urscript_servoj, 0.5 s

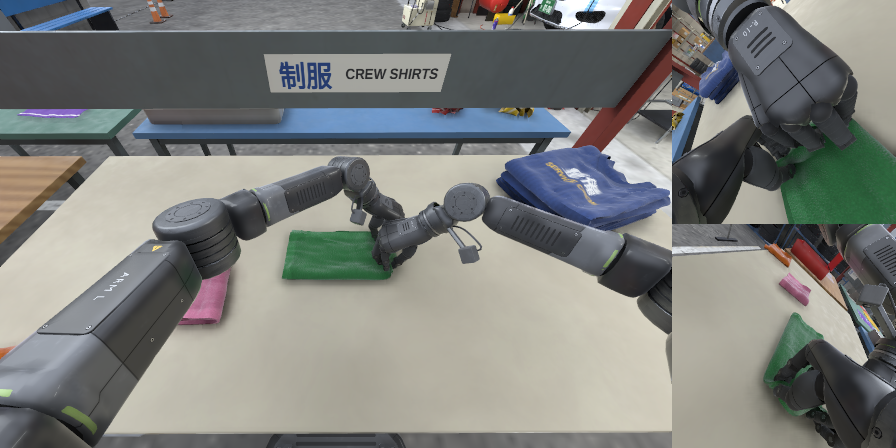R joints 69 49 -79 99 104 -56 -52, 437 -124 835, 0 7 -100, 0 100 7, 2, tips 15 36 125, 21 51 126, 7 54 125, -12 47 121, -28 49 109. L joints 77 -1 -84 51 98 -57 -47, 530 -125 818, 0 3 -100, 0 100 3, 8, tips 15 -32 124, 22 -54 127, 3 -55 126, -13 -50 122, -28 -53 109. Torso joints 268. Base. Head 0 45. Camera 103 -2 1355, 66 0 -75, 0 -100 0
servoj([1.2087, 0.8494, -1.3784, 1.7251, 1.8177, -0.9764, -0.9003]) # right
rq_move(250) # right
set_thumb([0.015, 0.036, 0.125]) # right
set_index([0.021, 0.051, 0.126]) # right
set_middle([0.007, 0.054, 0.125]) # right
set_ring([-0.012, 0.047, 0.121]) # right
set_little([-0.028, 0.049, 0.109]) # right
servoj([1.3392, -0.0120, -1.4706, 0.8887, 1.7190, -0.9986, -0.8237]) # left
rq_move(234) # left
set_thumb([0.015, -0.032, 0.124]) # left
set_index([0.022, -0.054, 0.127]) # left
set_middle([0.003, -0.055, 0.126]) # left
set_ring([-0.013, -0.050, 0.122]) # left
set_little([-0.028, -0.053, 0.109]) # left
set_torso([0.268])
set_base([0.000, 0.000, 0.0000])
set_head([0.0001, 0.7863])

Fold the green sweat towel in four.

rq_move(255) # right
set_thumb([0.021, 0.082, 0.097]) # right
set_index([0.018, 0.024, 0.112]) # right
set_middle([0.005, 0.041, 0.119]) # right
set_little([-0.028, 0.050, 0.109]) # right
servoj([1.3309, 0.0011, -1.4708, 0.8961, 1.7173, -0.9987, -0.8293]) # left
rq_move(255) # left
set_thumb([0.017, -0.058, 0.114]) # left
set_index([0.020, -0.035, 0.119]) # left
set_middle([0.005, -0.045, 0.122]) # left
set_ring([-0.013, -0.047, 0.122]) # left
set_little([-0.028, -0.048, 0.109]) # left
